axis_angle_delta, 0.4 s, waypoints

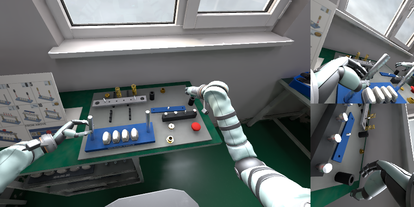R 576 -304 87, 42 -45 -79, 72 69 0, 46, tips 13 10 105, 20 69 105, 5 69 105. L 425 194 115, 0 -94 -33, -100 -1 2, 10, tips 13 -26 104, 20 -49 105, 5 -50 105. Base. Head -9 41. Camera 149 -13 551, 64 -12 -76, -16 -99 2

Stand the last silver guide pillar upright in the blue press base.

right position: 0.0 0.0 0.0; gripper: 4.6; thumb: 0.0 0.0 0.0; index: 0.0 0.0 0.0; middle: 0.0 0.0 0.0
left position: -0.1 2.0 -0.2; rotation: -1.00 0.03 0.00 12.9; gripper: 0.0; thumb: 0.2 -1.7 -0.6; index: -0.2 0.9 -0.4; middle: 0.0 0.7 -0.4
base: 0.0 0.0 0.0
